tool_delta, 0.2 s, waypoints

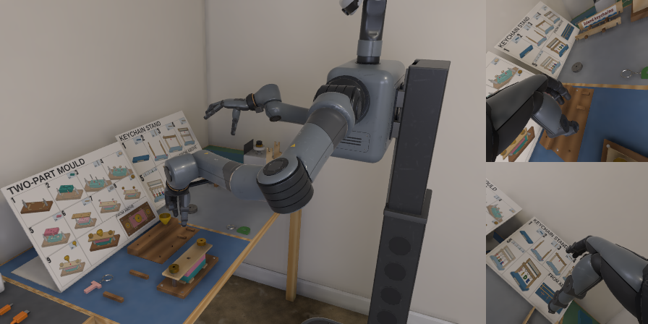R -84 409 1461, -49 86 11, -84 -50 19, 96, tips 17 -13 122, 29 106 123, 6 107 125, -18 107 121. L -182 583 1049, 0 100 -1, 35 0 -94, 48, tips 17 -15 123, 26 -79 125, 6 -79 124, -13 -41 66. Camera 682, 0 36 93, 100 -1 0

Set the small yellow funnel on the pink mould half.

R500500500500500500500t500500500i500500500m500500500r500500500 L473402506500500482501t500500500i500500500m500500500r500500500
